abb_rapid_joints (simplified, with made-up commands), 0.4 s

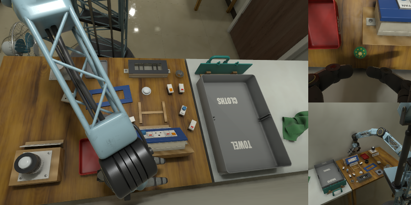R joints -12 72 37 54 141 -65 119, 854 404 100, -1 -1 -100, -27 96 0, 24, tips 0 -25 158, 30 122 159, 0 23 160, -30 122 159. Torso joints 587. Camera 894 406 719, -46 6 -89, -18 97 16
MoveAbsJ [-11.9,72.2,36.7,53.6,140.9,-65.0,118.5], v10, fine, tool0;
g_MoveTo 23.9;
Set_thumb [0.0,-24.6,158.0];
Set_index [30.3,122.2,159.2];
Set_middle [0.0,22.6,159.9];
Set_ring [-30.3,122.2,159.2];
Set_torso [586.9];

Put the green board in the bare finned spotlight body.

MoveAbsJ [-12.2,72.9,36.6,53.0,140.8,-65.2,118.4], v20, fine, tool0;
g_MoveTo 23.6;
Set_thumb [0.0,-24.5,158.0];
Set_index [30.3,125.3,156.2];
Set_middle [0.0,23.1,160.1];
Set_ring [-30.3,125.3,156.2];
